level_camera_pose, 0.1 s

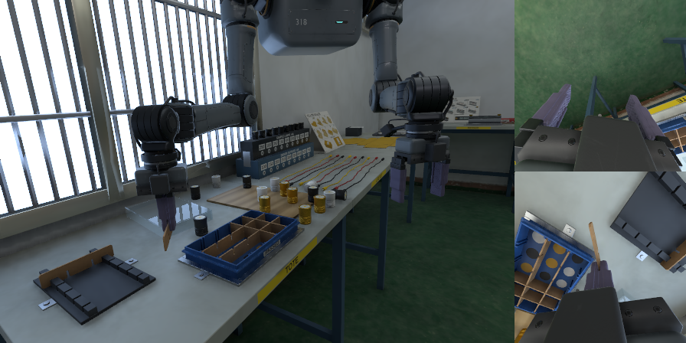R -199 235 550, 0 100 -1, -99 0 -16, 2. L 341 211 590, 0 100 0, -97 0 -25, 94. Base. Camera 332, -1 24 97, 100 6 0
R450559388500600499401500484002 L585553398500600500403500475094 B500500500

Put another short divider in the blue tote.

R460559391500600499408500461000 L585553397500600500403500475094
